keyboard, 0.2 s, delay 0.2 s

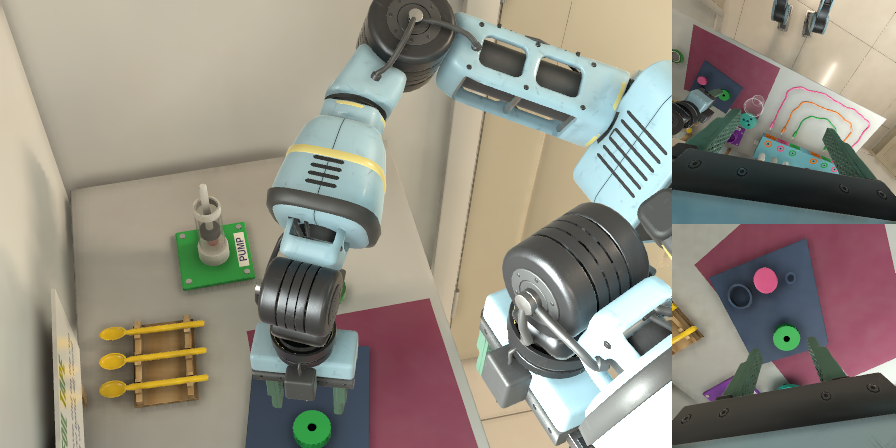R -38 1008 544, 1 100 -1, 99 -1 -12, 61. L 153 720 370, 0 100 0, 41 0 -91, 110. Base. Camera 1087, 0 78 62, 100 1 0

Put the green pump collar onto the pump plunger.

R> f6
